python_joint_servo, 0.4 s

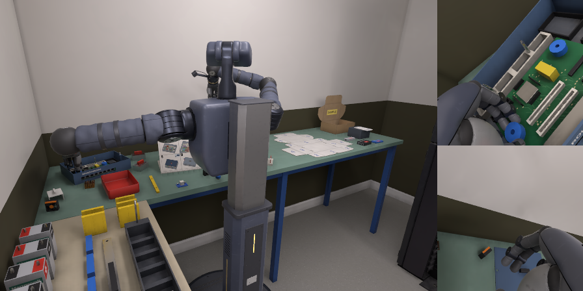R joints 112 37 -85 100 73 -104 85, 560 -180 328, 0 1 -100, 88 -47 0, 29, tips 15 25 124, 24 69 125, 7 69 125, -10 40 66, -21 39 60. L joints 58 82 -71 83 87 -41 1, 532 557 40, -1 0 -100, -100 -2 1, 17, tips 16 -31 124, 24 -63 125, 6 -64 125, -10 -40 64, -21 -39 57. Torso joints 693. Base. Camera -792 479 547, 84 -44 -31, -46 -89 1
right.servo_j([1.955, 0.654, -1.480, 1.746, 1.274, -1.815, 1.477])
right.gripper.move(0.029)
right.move_thumb(0.015, 0.025, 0.124)
right.move_index(0.024, 0.069, 0.125)
right.move_middle(0.007, 0.069, 0.125)
right.move_ring(-0.010, 0.040, 0.066)
right.move_little(-0.021, 0.039, 0.060)
left.servo_j([1.013, 1.435, -1.233, 1.440, 1.515, -0.713, 0.021])
left.gripper.move(0.017)
left.move_thumb(0.016, -0.031, 0.124)
left.move_index(0.024, -0.063, 0.125)
left.move_middle(0.006, -0.064, 0.125)
left.move_ring(-0.010, -0.040, 0.064)
left.move_little(-0.021, -0.039, 0.057)
torso.move(0.693)
base.move(0.000, 0.000, 0.000)

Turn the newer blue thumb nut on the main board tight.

right.servo_j([1.956, 0.654, -1.479, 1.744, 1.274, -1.816, 1.476])
right.move_thumb(0.016, 0.025, 0.124)
right.move_ring(-0.010, 0.041, 0.066)
left.servo_j([1.069, 1.325, -1.218, 1.127, 2.056, -0.985, -0.990])
left.gripper.move(0.003)
left.move_thumb(0.016, -0.051, 0.117)
left.move_index(0.022, -0.055, 0.122)
left.move_middle(0.005, -0.054, 0.121)
left.move_ring(-0.010, -0.040, 0.060)
left.move_little(-0.021, -0.040, 0.054)
